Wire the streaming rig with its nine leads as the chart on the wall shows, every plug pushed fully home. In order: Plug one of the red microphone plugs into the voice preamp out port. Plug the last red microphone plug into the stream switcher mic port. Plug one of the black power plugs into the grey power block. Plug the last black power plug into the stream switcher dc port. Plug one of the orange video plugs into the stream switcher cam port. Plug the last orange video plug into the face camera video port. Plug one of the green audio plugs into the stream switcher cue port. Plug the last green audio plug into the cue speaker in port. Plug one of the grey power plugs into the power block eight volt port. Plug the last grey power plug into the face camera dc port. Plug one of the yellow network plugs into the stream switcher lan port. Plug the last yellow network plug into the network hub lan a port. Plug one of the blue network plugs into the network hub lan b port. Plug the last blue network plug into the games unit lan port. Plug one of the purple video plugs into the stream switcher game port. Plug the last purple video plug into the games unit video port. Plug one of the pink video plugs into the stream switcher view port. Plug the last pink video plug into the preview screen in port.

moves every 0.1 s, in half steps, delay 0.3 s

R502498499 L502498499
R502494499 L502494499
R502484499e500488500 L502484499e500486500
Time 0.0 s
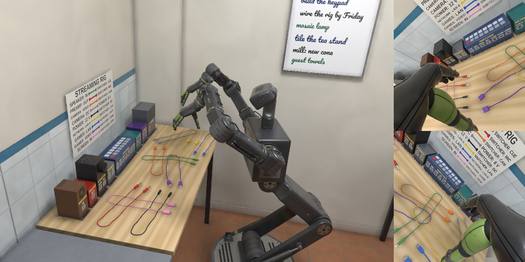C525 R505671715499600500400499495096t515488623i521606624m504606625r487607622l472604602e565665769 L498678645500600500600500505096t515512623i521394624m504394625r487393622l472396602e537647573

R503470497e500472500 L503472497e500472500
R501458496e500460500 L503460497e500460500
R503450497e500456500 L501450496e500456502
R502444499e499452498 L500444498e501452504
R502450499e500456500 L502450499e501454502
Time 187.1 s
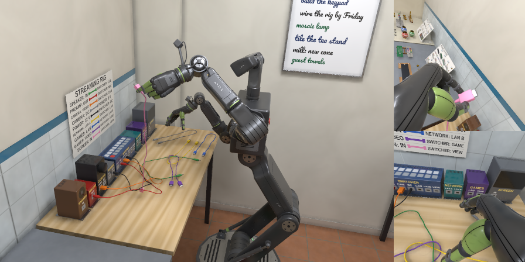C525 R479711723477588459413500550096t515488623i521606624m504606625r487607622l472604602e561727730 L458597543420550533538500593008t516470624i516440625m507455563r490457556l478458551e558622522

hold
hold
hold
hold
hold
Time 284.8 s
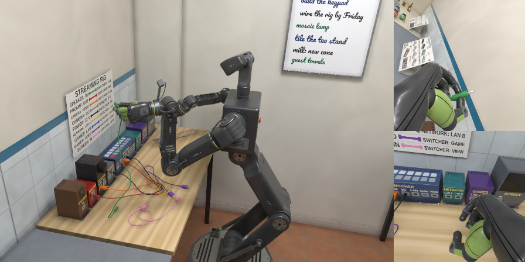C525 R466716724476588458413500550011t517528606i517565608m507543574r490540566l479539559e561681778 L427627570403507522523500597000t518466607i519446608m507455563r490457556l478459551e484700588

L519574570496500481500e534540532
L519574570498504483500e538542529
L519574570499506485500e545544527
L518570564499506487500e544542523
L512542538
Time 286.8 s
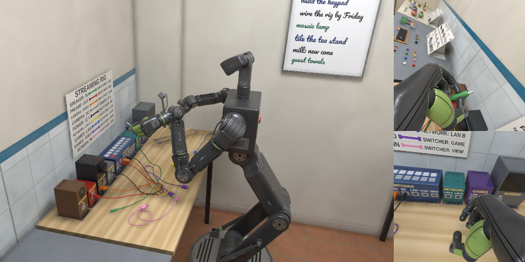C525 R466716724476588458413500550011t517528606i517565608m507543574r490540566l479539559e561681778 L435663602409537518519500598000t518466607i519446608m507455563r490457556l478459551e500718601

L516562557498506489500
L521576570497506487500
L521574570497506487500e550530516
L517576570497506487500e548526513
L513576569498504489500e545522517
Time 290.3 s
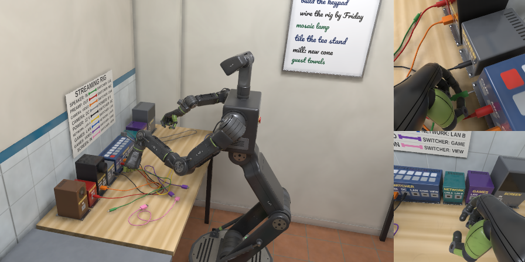C525 R466716724476588458413500550011t517528606i517565608m507543574r490540566l479539559e561681778 L416748652465585538518466592000t518466607i519446608m507455563r490457556l478459551e497715611

L489496502e485484501
L494494501e485486494
L497494497e487490493
L499500498
L499502498
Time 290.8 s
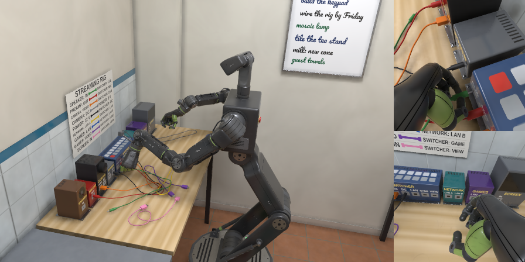C525 R466716724476588458413500550011t517528606i517565608m507543574r490540566l479539559e561681778 L412748653465585539518466592000t518466607i519446608m507455563r490457556l478459551e495711612

hold
L498498500
L498496500
hold
hold
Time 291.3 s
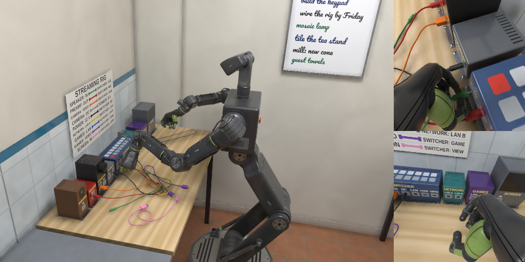C525 R466716724476588458413500550011t517528606i517565608m507543574r490540566l479539559e561681778 L412748653464585539518466592000t519466607i519446608m507455563r490457556l478459551e493710611

L496496499t502480488i505520484
L494496501t502479487i505521483
L491496502500498500500
L489498502500496500500i505522483
L489498502
L489496502501498502500
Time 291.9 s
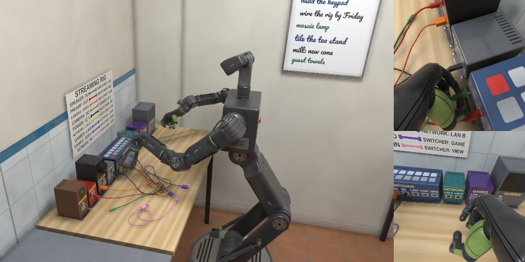C525 R466716724476588458413500550011t517528606i517565608m507543574r490540566l479539559e561681778 L411748653465585538518466592000t518466606i519446608m507455563r490457556l478459551e493710611

L487496503501496502500
L485496505e484480509
L482494506500496500500e480474506
L480494506e482476506
L483496504t505479487i505521484
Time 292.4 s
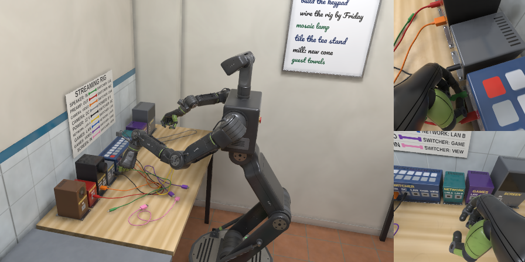C525 R467716724476588458413500550011t517528606i517565608m507543574r490540566l479539559e561681778 L410748653463585537514466593000t516465606i519446608m507455563r490457556l478459551e492708613

L489496504501500502500
L491498502502498509500
L494498501503498515500
L496498499502498517500
L498498500502498517500
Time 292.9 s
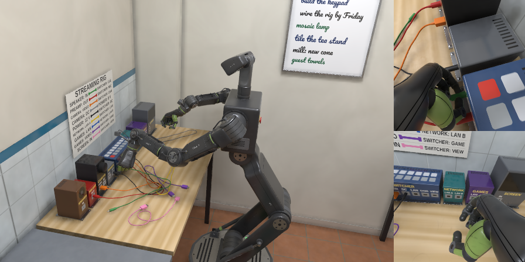C525 R467716724476588458413500550011t517528606i517565608m507543574r490540566l479539559e561681778 L408748653462585536512466593000t515465606i519446608m507455563r490457556l478459551e489705613

L498496500501498513500
hold
L496496501
hold
hold
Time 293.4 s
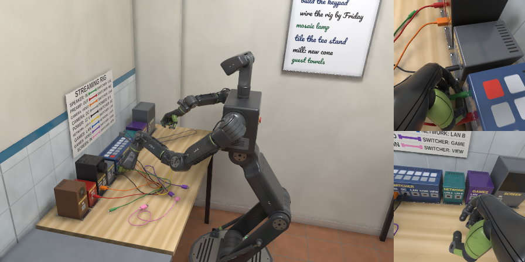C525 R466716724476588458413500550011t517528606i517565608m507543574r490540566l479539559e561681778 L408748653451579536514466593000t515465606i519445608m507455563r490457556l478459551e493710611

Li505522484
Lt504485491i503515489m500501503r500501502l500501501
Lt503496497i501501496m500502507r500502506l501502505
Lt502505501i499491499m500501507r500502505l501503506
Lt502507502i498490500m499500506r500501508l501501506
Lt501508503i498490501m499500506r500501506l500500504
Lt501503500i499492500m500500503r500500506
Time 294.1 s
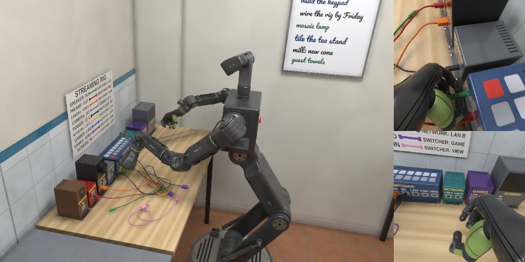C525 R466716724476588458413500550011t517528606i517565608m507543574r490540566l479539559e561681778 L408748654451579536514466593000t516465605i519443607m507457567r490459560l478460554e493710611

Lt500500499i499494500m500500503r500500504l500500502
L500500492m500500503
L504486491m500500504
L511470490
L529458490i500500501m500499500r500500499
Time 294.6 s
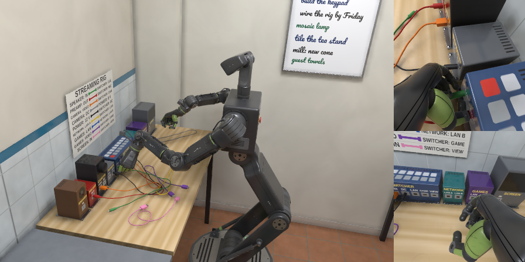C525 R467716724476588458413500550011t517528606i517565608m507543574r490540566l479539559e561681778 L408747654450579537514466593012t518472607i517433607m506457572r490460567l478461560e493709611

L546456488i500503500m500500499
L563462484i501504500r500500498e517524469
L574470482m500500499
L579476479i500502500
L574480480
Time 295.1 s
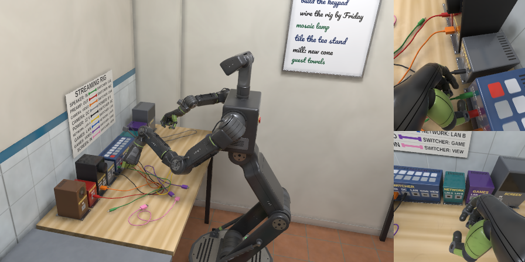C525 R466716724476588458413500550011t517528606i517565608m507543574r490540566l479539559e561681778 L414739652450579537514466593012t517471606i517432608m506456575r490460567l478461560e494712608

L561484483
L543488490
L522494493
hold
hold
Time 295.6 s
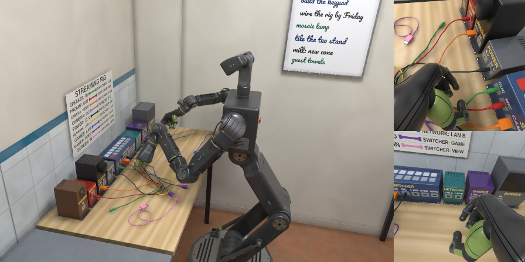C525 R466716724476588458413500550011t517528606i517565608m507543574r490540566l479539559e561681778 L433733648450579537514466593011t517471606i517435608m506456574r490460566l478461560e501719600

hold
L494496482t500503500i500498500e493494486
L484494461498496500500
L474490436496494499500t500502500i500498500
L466490418494492499500
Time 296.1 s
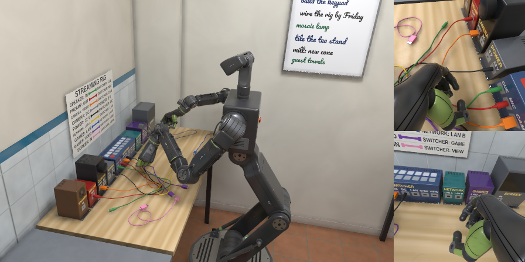C525 R466716724476588458413500550011t517528606i517565608m507543574r490540566l479539559e561681778 L434733647451579537514466593011t517471606i517435608m506456574r490460566l478461560e503720600

L460488407492492500500e483484451
L457488404490490500500e483480449
L455488401492490498500e484480453
L457488402492490498500e486480456
L457488402492490498500e485478458
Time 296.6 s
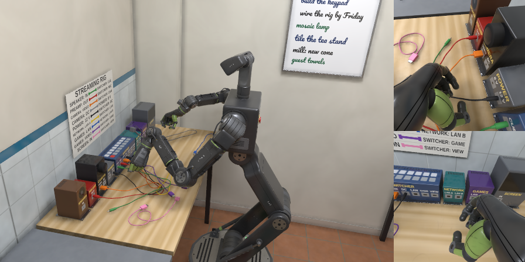C525 R466716724476588458413500550011t517528606i517565608m507543574r490540566l479539559e561681778 L425731628449581529508471595014t517474606i517433608m506456574r490460566l478461560e500718590

L459488400492490498500e487476460
L464490399490486498500e488476464
L470492399490482498500e491478467
L481496397490476498500e494482472
L493498396490470498500e496484474
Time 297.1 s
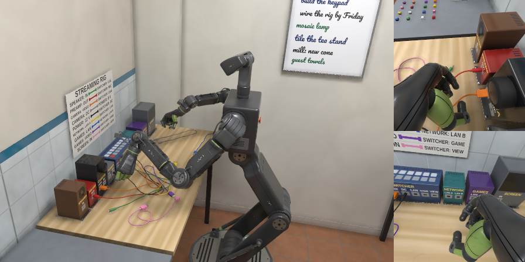C525 R466716724476588458413500550011t517528606i517565608m507543574r490540566l479539559e561681778 L413729601449584518498478598014t517474606i517433608m506456574r490460566l478461560e496712578

L506502403493466496500e499488479
L515506409493464496500e500490484
L519508416493464496500e499492487
L521508417493462496500e497490487
L521508417493462494500
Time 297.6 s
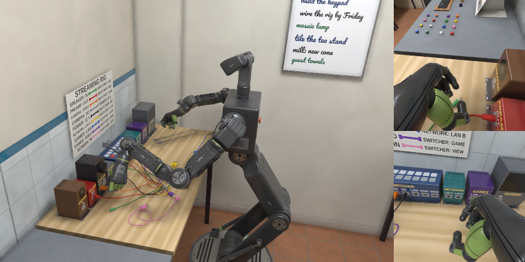C525 R466716724476588458413500550011t517528606i517565608m507543574r490540566l479539559e561681778 L411729574449586498473486595014t517474606i517433608m506456574r490460566l478461560e494707570

L519506416495464495500
L519506416496464493500
L519506418496462493500
L520508423495464495500
L518506432495470495500
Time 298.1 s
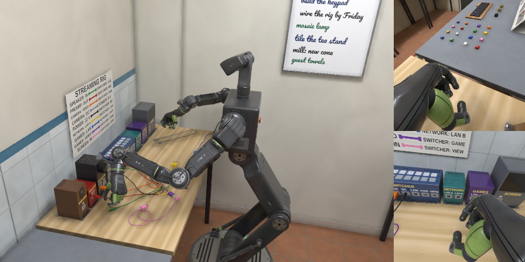C525 R466716724476588458413500550011t517528606i517565608m507543574r490540566l479539559e561681778 L416731550458588477442493581014t517474606i517433608m506456574r490460566l478461560e494705566

L515504446497476495500
L511500463499484498500
L506500481499492498500
L503498495
hold
